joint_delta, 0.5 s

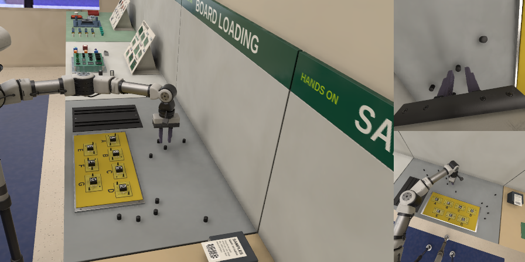R joints 27 90 87 48 91 92 61, 668 -535 901, -1 0 -100, -69 72 0, 27. Torso joints 629. Base. Camera -517 -1285 1729, 78 39 -48, 49 -87 9

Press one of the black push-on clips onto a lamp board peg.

R504498502487503497485500
